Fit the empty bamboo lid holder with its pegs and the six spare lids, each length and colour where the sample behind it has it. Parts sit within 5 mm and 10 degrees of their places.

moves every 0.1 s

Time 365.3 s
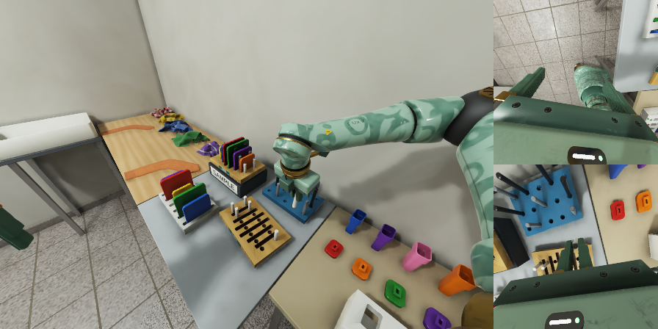C535 R534592338524595519561500421011e588522315 L394564282500600500592500538110e367519214 E478535

R456503460499502500500
R455510463499503500500
R458518466
R467530473499502501500
R478538481499502501500
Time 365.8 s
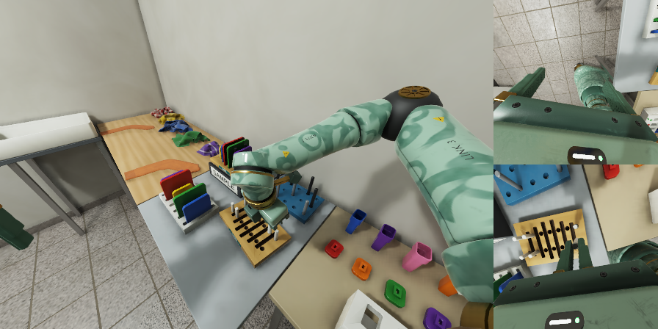C535 R512600319526595518558499419011e565526324 L394564282500600500592500538110e367519214 E478535

R489535490500502501500
R496525496500501501500
R500513498
R500504499
hold
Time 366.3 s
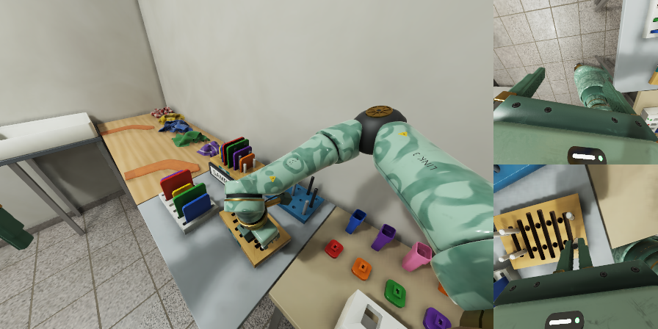C535 R509611316525595517557500418011e560533326 L394564282500600500592500538110e367519214 E478535

hold
R499504500
R498508500
R499511499501500501500
R500511499
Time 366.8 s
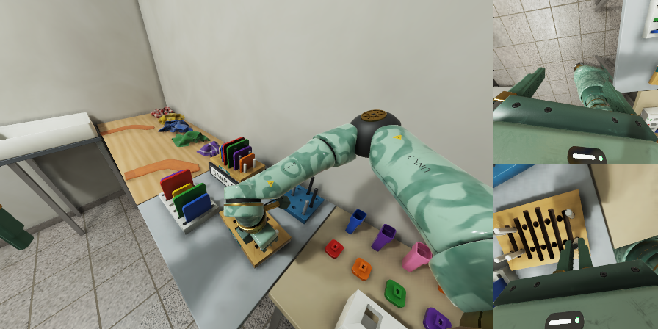C535 R508614316525595517557500417011e559535326 L394564282500600500592500538110e367519214 E478535

R501512499
R500513500
R500514500
R501513500
R501510500
